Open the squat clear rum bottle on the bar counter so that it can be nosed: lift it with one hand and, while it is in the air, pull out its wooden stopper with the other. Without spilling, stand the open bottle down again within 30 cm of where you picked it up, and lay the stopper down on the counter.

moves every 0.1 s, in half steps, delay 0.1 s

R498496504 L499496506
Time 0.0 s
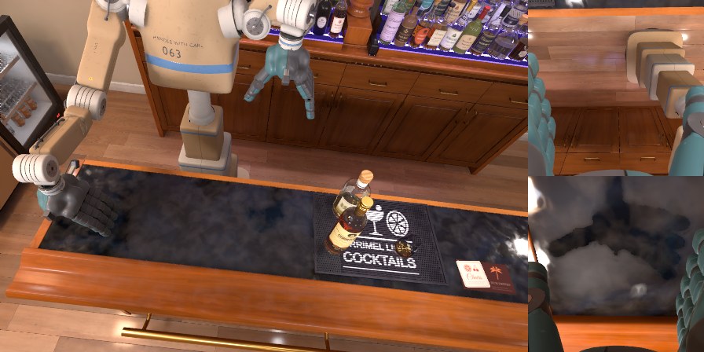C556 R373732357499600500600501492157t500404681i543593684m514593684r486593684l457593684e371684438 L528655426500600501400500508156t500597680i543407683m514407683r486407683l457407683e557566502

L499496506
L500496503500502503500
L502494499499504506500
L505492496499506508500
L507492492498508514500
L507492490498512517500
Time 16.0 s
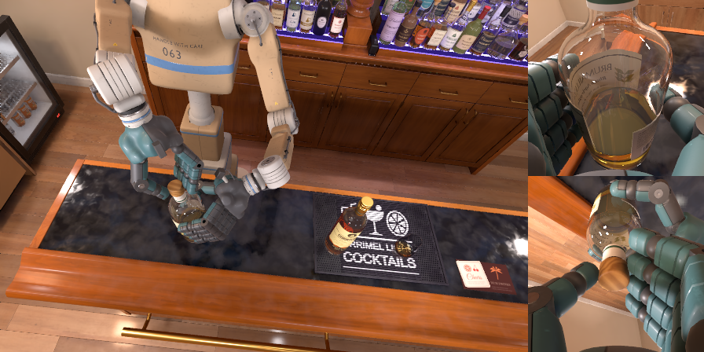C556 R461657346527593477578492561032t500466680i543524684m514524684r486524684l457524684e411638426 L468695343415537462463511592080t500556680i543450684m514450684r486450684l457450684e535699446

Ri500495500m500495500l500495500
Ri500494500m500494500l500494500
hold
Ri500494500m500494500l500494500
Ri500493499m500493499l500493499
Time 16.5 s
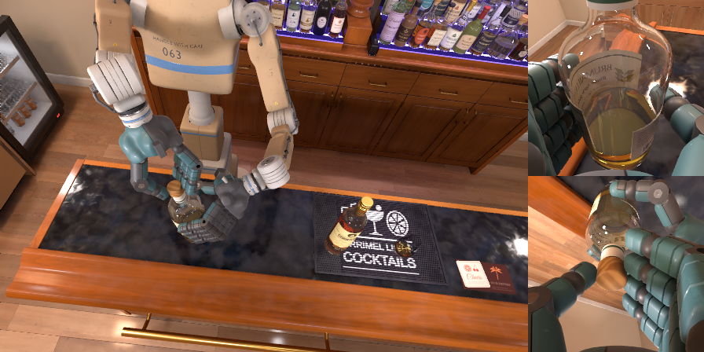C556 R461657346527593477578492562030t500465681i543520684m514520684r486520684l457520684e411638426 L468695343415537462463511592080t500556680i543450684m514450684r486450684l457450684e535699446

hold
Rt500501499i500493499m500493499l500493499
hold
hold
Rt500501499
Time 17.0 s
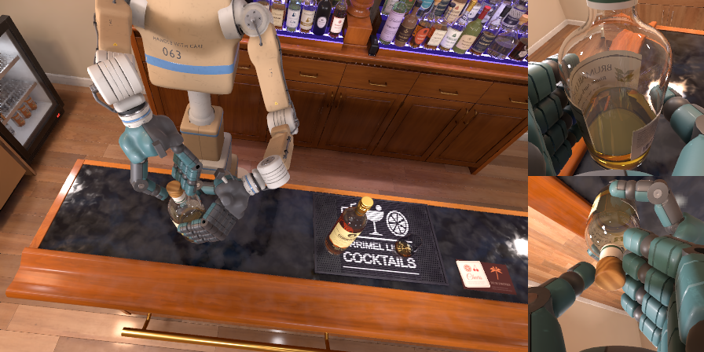C556 R461657346527593477578492562030t500463681i543518684m514518684r486518684l457518684e411638426 L468695343416537462463511592080t500556680i543450684m514450684r486450684l457450684e535699446

Rt500501500i500494500m500494500l500494500
Rt500501500
Rt500501500i500493499m500493499l500493499
Rt500501500i500493499m500493499l500493499
Ri500493499m500493499l500493499
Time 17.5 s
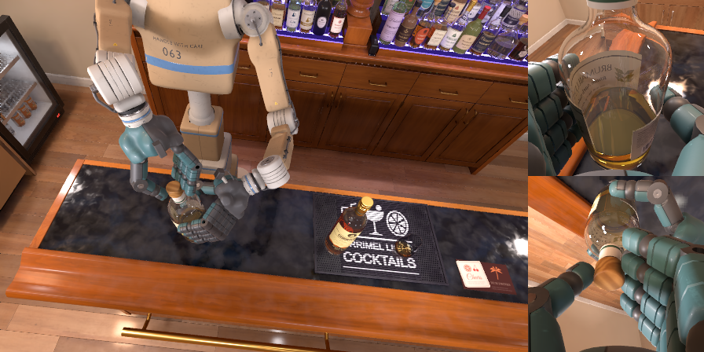C556 R461657346527593477578492562030t500462681i543517684m514517684r486517684l457517684e411638426 L468695343416538462463511592080t500556680i543450684m514450684r486450684l457450684e535699446

hold
Ri500493499m500493499l500493499
hold
hold
Rt500507498i500496498m500496498r500496498l500496498
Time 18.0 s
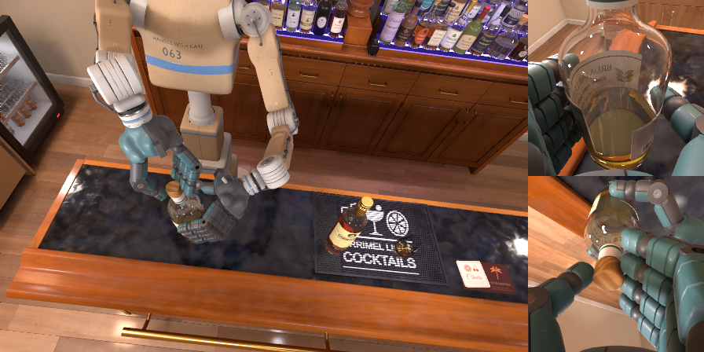C556 R461657346527593477578492562029t500461681i543516684m514516684r486516684l457516684e411638426 L468695343416538462463511592080t500556680i543450684m514450684r486450684l457450684e535699446

Rt500523493i500490496m500490496r500490496l500490496
Rt500536486i500484493m500484493r500484493l500484493
Rt500540483i500482492m500482492r500482492l500482492
R496496508500500500500t500538484
R496494508 L501496504
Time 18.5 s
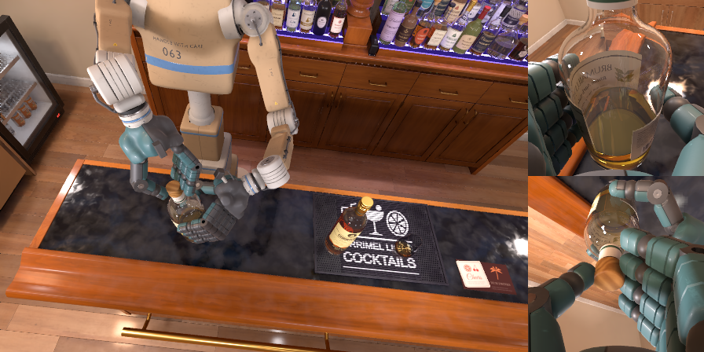C556 R461657346528593477578492562025t500464679i543515683m514515683r486515684l457515683e411638426 L468695343415538462463511592080t500556680i543450684m514450684r486450684l457450684e535699446

R493488508 L501498504
R493482508 L501502504
R493474508 L502506503
R492466509 L504512505
R492456509 L506520505
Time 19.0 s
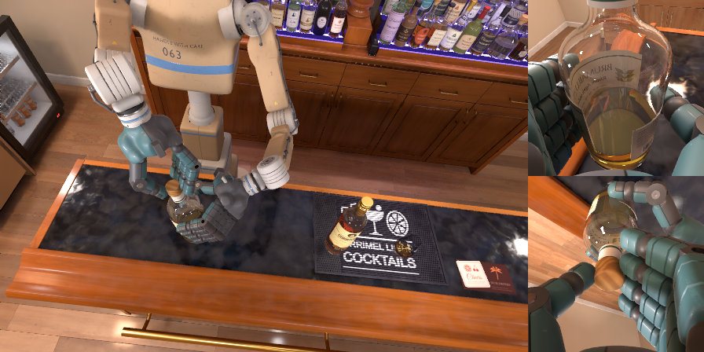C556 R461656346528594478578491562025t500464679i543515683m514515683r486515684l457515683e411637426 L468695343415537462464512592080t500556680i543450684m514450684r486450684l457450684e535699446

R494464512 L501510504
R494472512 L500502503
R493474510 L500504503
R493476510 L500504503
R494482509 L498500504
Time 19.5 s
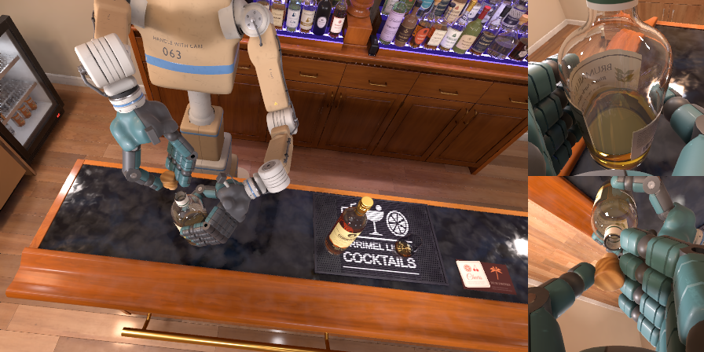C556 R460647347527593477578492562025t500464679i543515683m514515683r486515684l457515683e411630426 L469700343415537462463511592080t500556680i543450684m514450684r486450684l457450684e535700447

R494488509 L498498504
R496492508
hold
hold
hold
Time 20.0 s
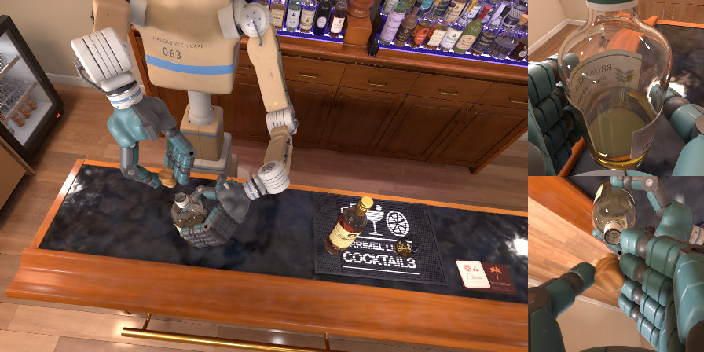C556 R459645347527594477578492562025t500464679i543515683m514515683r486515684l457515683e410628426 L469701343415537462463511592080t500556680i543450684m514450684r486450684l457450684e535701448

hold
hold
R495496514
R494496515
hold
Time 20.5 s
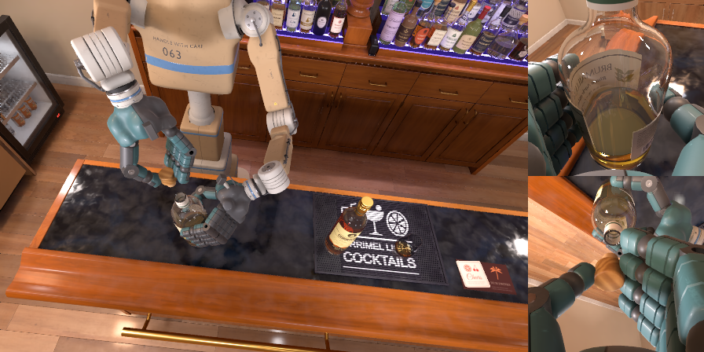C556 R459645348527593477578492562025t500464679i543515683m514515683r486515684l457515683e410628426 L469701343415537462463511592080t500556680i543450684m514450684r486450684l457450684e535701448

hold
hold
hold
L513492510500500500500
L530492517500500503500
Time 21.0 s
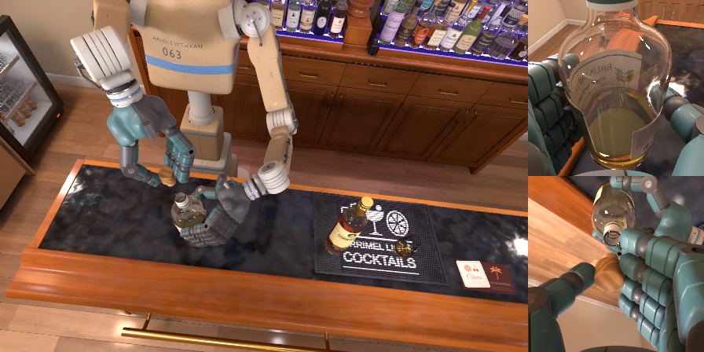C556 R459645348527593477578492562025t500464679i543515683m514515683r486515684l457515683e410629426 L469701343415537462463511592080t500556680i543450684m514450684r486450684l457450684e535701448

L555492527502500506500
L573492535502500509500
L591494542503500510500
L601498545504498509500
R494506505 L603500545504498509500
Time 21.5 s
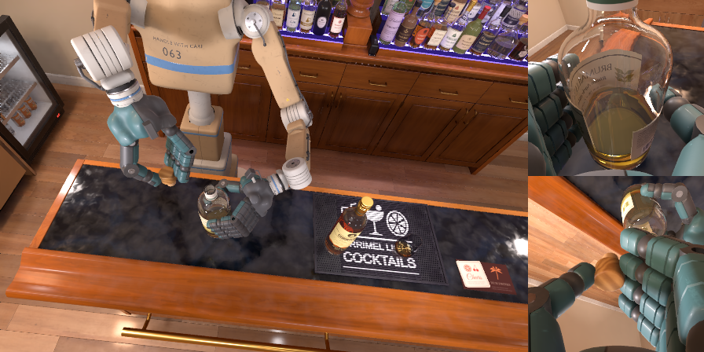C556 R459645348527593477578492562025t500464679i543515683m514515683r486515684l457515683e410629426 L488701351413531462462507592080t500556680i543450684m514450684r486450684l457450684e549700456

R493516500497498500500 L601502545503498508500
R489532496 L599504543502496506500
R485544494497496500500 L599502546504494505500
R481560494500494500500 L600504548502494503500
R479572498500494503500 L601504549502492503500
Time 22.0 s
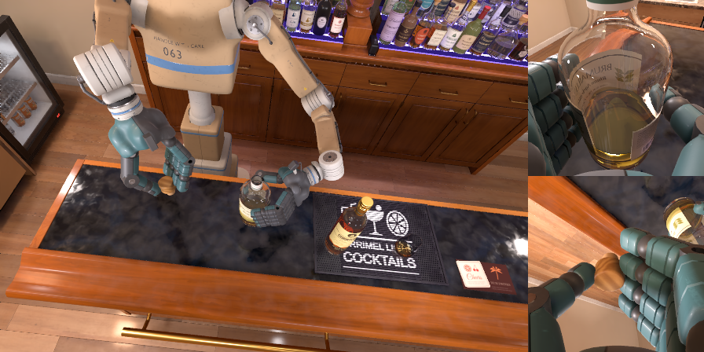C556 R458654345528593477577493564025t500464679i543515683m514515683r486515684l457515683e409635425 L516703362413527460458501591080t500556680i543450684m514450684r486450684l457450684e568693471

R474578502500494503500 L603504548502492503500
R472580506501492504500 L604504550503490500500
R470578510501492504500 L601502549503490500500
R470578513501494504500 L601502549503488500500
R469578515501494504500 L601500549502486499500
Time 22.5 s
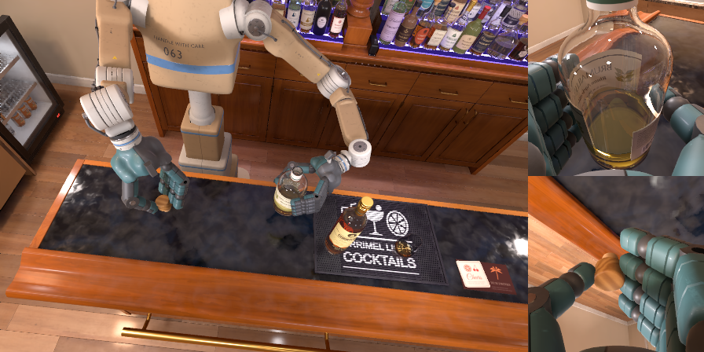C556 R451675345526594479573495568025t500464679i543515683m514515683r486515684l457515683e406652426 L544706374416527452450499587080t500556680i543450684m514450684r486450684l457450684e582682487

R468576517500494507500 L600500548503486498500
R467578519500494507500 L603498545503484498500
R467576519502494506500 L604496540503480498500
R467574522502494506500 L603496528502476496500
R466574525502494506500 L604494515502474496500
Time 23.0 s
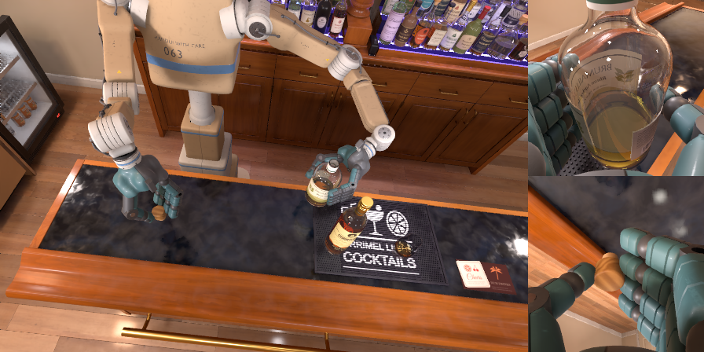C556 R443697349522596482569498572025t500464679i543515683m514515683r486515684l457515683e404669431 L572707384425530440437498578080t500556680i543450684m514450684r486450684l457450684e590668499

R469576528504494505500 L601494492498468497500
R470576527504496505500 L590500473496466498500
R475574523502498506500 L561522475494472502500
R481572522504498505500 L534542485494480505500
R489560516502498503500 L512546496
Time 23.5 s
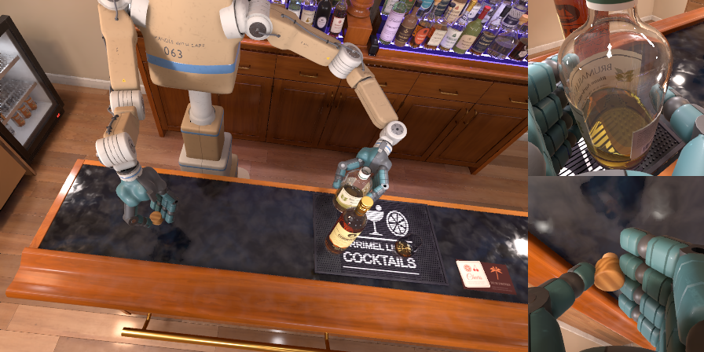C556 R436718355518597485566500575025t500464679i543515683m514515683r486515684l457515683e402684439 L596711380444528422419501559080t500556680i543450684m514450684r486450684l457450684e591667500

R492548509 L500536503500496500500
R495532506 L494522505
R496520505 L493512508
L495502506
R498500504
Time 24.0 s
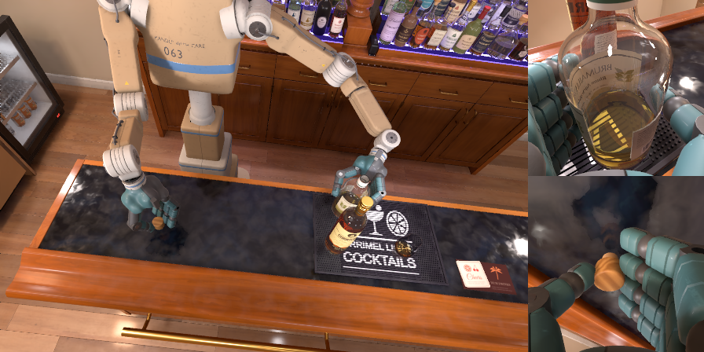C556 R435729356517598486565500576025t500464679i543515683m514515683r486515684l457515683e403690443 L597720379446527420417501556080t500556680i543450684m514450684r486450684l457450684e587676498

hold
hold
hold
R500500503
R498504504 L498496504
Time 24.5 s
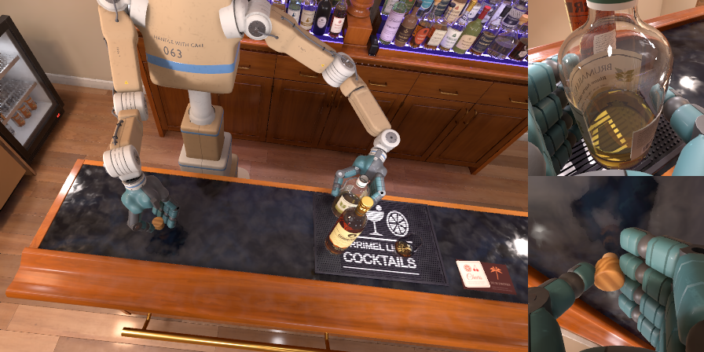C556 R435729356517598486565500576025t500464679i543515683m514515683r486515684l457515683e403689442 L597720379446527420417501556080t500556680i543450684m514450684r486450684l457450684e587676498

R498506504
R498506504
R498506504
R498506504
R498506504
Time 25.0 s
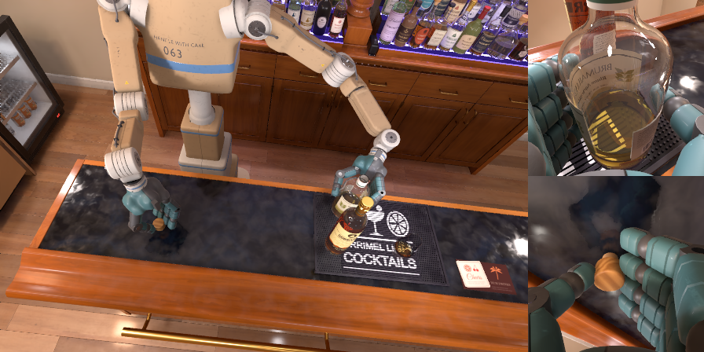C556 R435732356517598486565500576025t500464679i543515683m514515683r486515684l457515683e403690443 L597720379446527420417501556080t500556680i543450684m514450684r486450684l457450684e587676498

R498504504
R500504503
R498496504 L497492502500500500500
R498496504
hold
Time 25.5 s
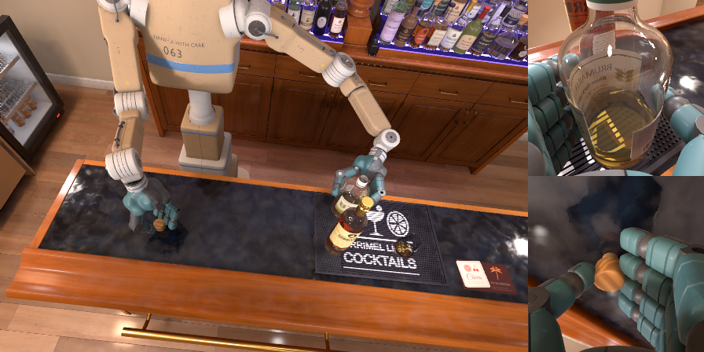C556 R435733357517598486565500576025t500464679i543515684m514515683r486515684l457515683e403690443 L597720379446527420417501556080t500556680i543450684m514450684r486450684l457450684e587676498

hold
hold
hold
L496492505
hold
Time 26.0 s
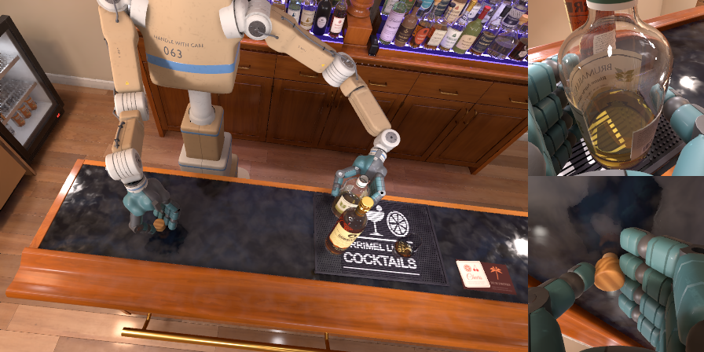C556 R435733356517598486565500576025t500464679i543515684m514515683r486515684l457515683e403690443 L597720379446527420417501556080t500556680i543450684m514450684r486450684l457450684e587676498

hold
L495492504
Rt500532488i500485494m500485494r500485494l500485494 L495494504t500465494i500518497m500518497r500519497l500519497
Rt500514497i500494498m500494498r500494498l500494498 Lt500485499i500507499m500508499r500508499l500508499
Rt500499500i500501500m500501500r500501500l500501500 Lt500501500i500499500m500499500r500499500l500499500
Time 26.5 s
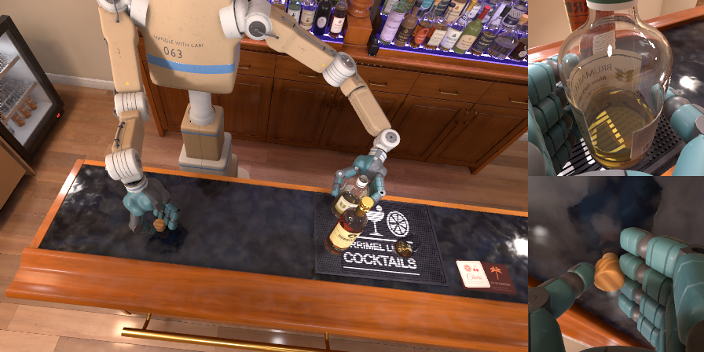C556 R435733356517598486565500576025t500464679i543515684m514515684r486515684l457515684e403691443 L596720379446527420417501556080t500556680i543450684m514450684r486450684l457450684e587676498

Rt500499500i500501500m500501500r500501500l500501500
Rt500499500i500502500m500502500r500502500l500502500 L497494502t500501500i500498500m500498500r500498500l500498500
Rt500499500i500502500r500502500 Li500498500m500498500r500498500l500498500
Rt500496500i500504500m500504500r500505500l500504500 Lt500502500i500495500m500495500r500495500l500495500
Rt500490500i500513499m500513499r500515499l500513499 Lt500508501i500490500m500490500r500490500l500488500
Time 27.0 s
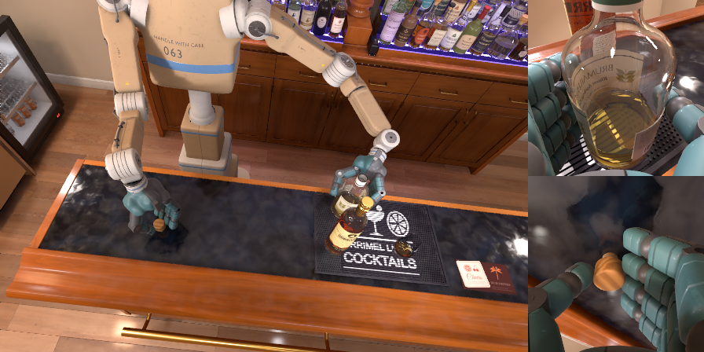C556 R435733356517598486565500576032t500461680i543518684m514518684r486518684l457518684e403691443 L596720379446527420417501556087t500560679i543447684m514447684r486447684l457447684e587676498

Rt500490501i500516500m500516500r500519499l500516500 Lt500515501i500485500m500485500r500485500l500485500
Rt500495501r500513500 Lt500516500i500485500m500485500r500485500l500485500
Rt500500501i500506500m500506500l500506500 Lt500509500
Rt500503500r500502500
Rt500504500 Lt500501500
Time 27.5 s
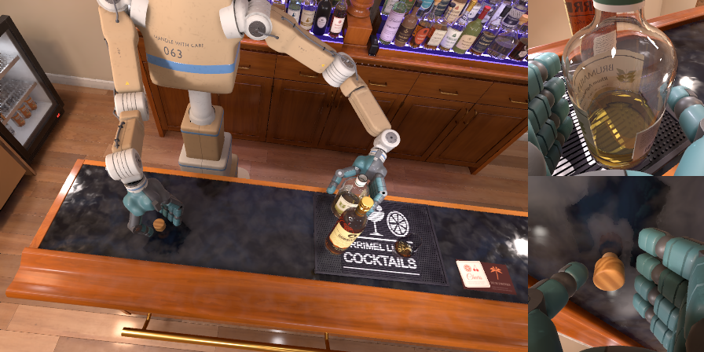C556 R435733356517598486565500576055t500454680i543535684m514535684r486535684l457535684e403691443 L596720379446527420417501556119t500574680i543429684m514429684r486429684l457429684e587676498

Rt500505500
Rt500505500
Rt500505500
Rt500504500
R498488504 L504496512
R498474504 L513498525
R498452504499500498500 L529498543506500501500
R498434504498500497500 L542500561508498501500
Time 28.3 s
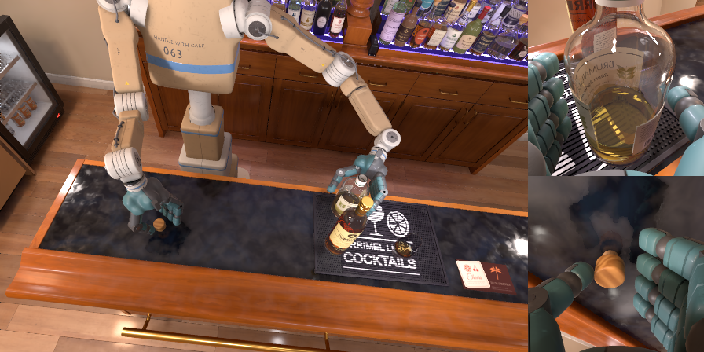C556 R435731356517598486565500576048t500461681i543535684m514535684r486535684l457535684e403690443 L598721381446527421418501557120t500574680i543429684m514429684r486429684l457429684e587675499

R499416508491500492500 L553498575510498500500
R500404513484498485500 L559498583510498500500
R499410516477498479500 L558492579509500498500
R500428517476498478500 L553486568508502494500
R498452514481498482500 L541482545504502492500
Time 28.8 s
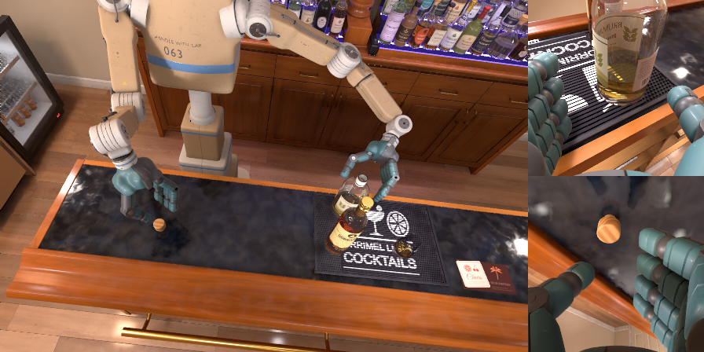C556 R436709358527593474565502576048t500461681i543535684m514535684r486535684l457535684e400691443 L613721399447534423417495555120t500574680i543429684m514429684r486429684l457429684e590669504

R497470510489500488500 L526480525498504491500
R498486504494500495500 L510484510498504494500
R500492503
L495494504
hold
